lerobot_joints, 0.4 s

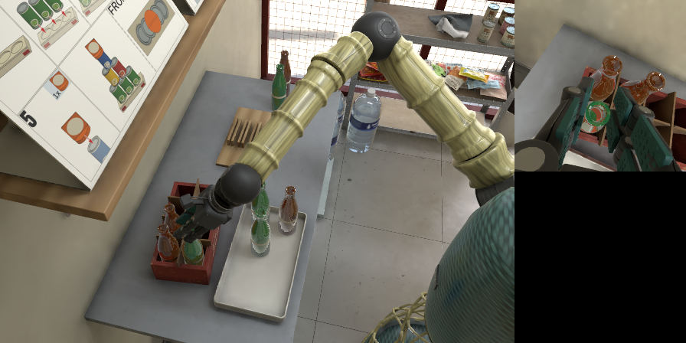R joints 127 18 63 100 -92 -56 71, 811 109 214, 57 15 -81, 24 -97 -1, 27. Torso joints 527. Camera 468 631 1167, 19 -60 -77, -95 -30 0
{"j1.pos": 126.9, "j2.pos": 17.6, "j3.pos": 63.2, "j4.pos": 100.3, "j5.pos": -92.1, "j6.pos": -55.5, "j7.pos": 71.4, "grip.pos": 24, "t1.pos": 526.7}

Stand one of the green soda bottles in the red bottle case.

{"j1.pos": 126.8, "j2.pos": 17.5, "j3.pos": 62.9, "j4.pos": 100.4, "j5.pos": -92.2, "j6.pos": -55.2, "j7.pos": 71.6, "grip.pos": 38, "t1.pos": 526.8}
